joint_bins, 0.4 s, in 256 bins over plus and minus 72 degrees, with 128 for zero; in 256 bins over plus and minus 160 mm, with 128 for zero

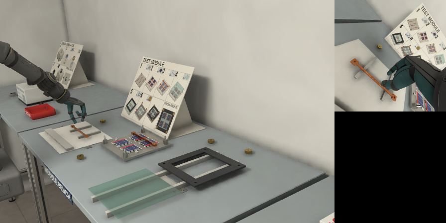R joints -48 18 -21 115 -38 20 63, 482 193 68, 0 0 -100, 100 -1 0, 9, tips 13 24 105, 13 55 105, 5 36 62. Torso joints 525. Base. Camera -4 -1323 565, 50 81 -30, 84 -54 -8

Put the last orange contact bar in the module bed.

128 128 128 128 128 128 128 30 128 128 128 128 128 128 128 128 128 128 128 128 128
